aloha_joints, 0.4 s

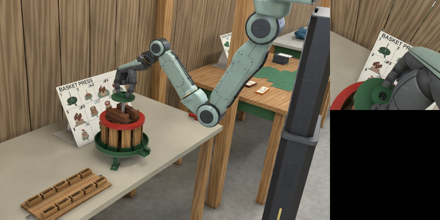R joints 4 16 121 5 -98 17, 628 19 312, 6 23 -97, 97 -22 1, 22, tips 22 26 149, 20 81 150, 8 54 76, -14 51 67. Torso joints 748. Base. Camera -120 1359 930, 34 -84 -41, -91 -41 8
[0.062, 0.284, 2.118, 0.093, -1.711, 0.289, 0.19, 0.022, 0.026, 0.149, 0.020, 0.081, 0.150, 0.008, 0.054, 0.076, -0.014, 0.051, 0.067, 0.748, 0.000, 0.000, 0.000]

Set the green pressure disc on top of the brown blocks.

[0.062, 0.241, 2.083, 0.091, -1.634, 0.280, 0.06, 0.025, 0.054, 0.141, 0.025, 0.054, 0.141, 0.008, 0.054, 0.076, -0.014, 0.051, 0.067, 0.749, 0.000, 0.000, 0.000]
